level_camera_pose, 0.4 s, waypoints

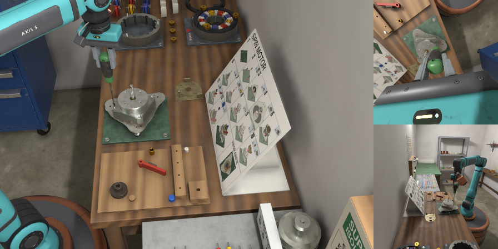R -242 754 962, 1 100 0, -98 1 18, 31. Camera 1801, -1 73 69, 100 1 0
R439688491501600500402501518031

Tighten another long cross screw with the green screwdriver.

R439688491501600500432500427022
